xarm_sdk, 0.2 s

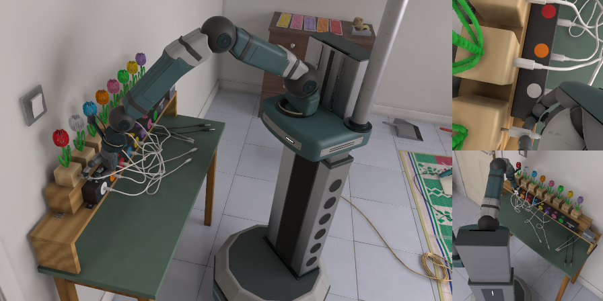R 751 -100 243, 84 13 -53, -48 -27 -83, 0, tips 17 34 106, 20 55 108, 6 45 62. Base. Camera 878 855 1040, -44 -68 -59, -86 50 7
arm.set_servo_cartesian([751.1, -99.9, 243.3, -122.3, -9.2, -75.2])
arm.set_gripper_position(3)
arm.move_thumb(16.8, 34.5, 106.3)
arm.move_index(20.3, 54.6, 107.8)
arm.move_middle(6.5, 45.0, 62.3)
base.move(0.0, 0.0, 0.0)

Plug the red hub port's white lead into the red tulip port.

arm.set_servo_cartesian([753.8, -102.0, 243.2, -122.2, -9.2, -75.3])
arm.set_gripper_position(0)
arm.move_thumb(19.6, 43.4, 102.3)
arm.move_index(20.7, 46.0, 103.0)
arm.move_middle(6.5, 45.0, 62.2)
